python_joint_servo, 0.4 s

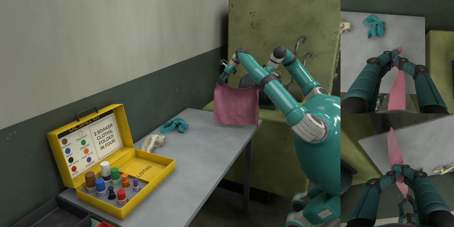R joints 147 71 -63 119 112 -105 5, 397 -128 1162, 42 0 -91, 16 99 7, 0, tips 0 1 143, 12 -2 145, -12 5 147. L joints 151 1 -84 9 -88 88 -50, 649 -128 1166, 55 -1 -83, 0 -100 1, 0, tips 0 -1 142, 12 -3 148, -12 -4 148. Torso joints 385. Base. Camera -3 1491 1643, 51 -78 -37, -85 -53 -6
right.servo_j([2.564, 1.232, -1.105, 2.080, 1.958, -1.829, 0.087])
right.gripper.move(0.000)
right.move_thumb(0.000, 0.001, 0.143)
right.move_index(0.012, -0.002, 0.145)
right.move_middle(-0.012, 0.005, 0.147)
left.servo_j([2.640, 0.019, -1.463, 0.150, -1.533, 1.528, -0.879])
left.gripper.move(0.000)
left.move_thumb(0.000, -0.001, 0.142)
left.move_index(0.012, -0.003, 0.148)
left.move_middle(-0.012, -0.004, 0.148)
torso.move(0.385)
base.move(0.000, 0.000, 0.000)

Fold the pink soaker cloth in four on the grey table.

right.servo_j([2.566, 1.230, -1.108, 2.079, 1.957, -1.831, 0.096])
right.move_thumb(0.000, 0.027, 0.124)
right.move_index(0.012, -0.023, 0.132)
right.move_middle(-0.012, -0.020, 0.131)
left.servo_j([2.642, 0.000, -1.462, 0.111, -1.532, 1.528, -0.901])
left.move_thumb(0.000, -0.027, 0.124)
left.move_index(0.012, 0.025, 0.130)
left.move_middle(-0.012, 0.023, 0.130)
